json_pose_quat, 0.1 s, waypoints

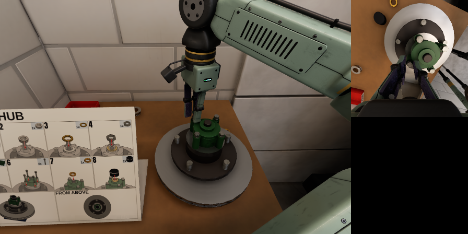R 590 -24 210, 0 0 -100, -91 -41 0, 18. Base. Camera 241 6 489, 76 5 -65, 7 -100 0
{"arm": {"position": [0.590, -0.024, 0.210], "rotation": [0.001, 0.840, -0.542, 0.002], "gripper": 0.018}, "base": [0.000, 0.000, 0.000]}

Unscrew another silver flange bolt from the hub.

{"arm": {"rotation": [-0.001, 0.757, -0.653, 0.000]}}
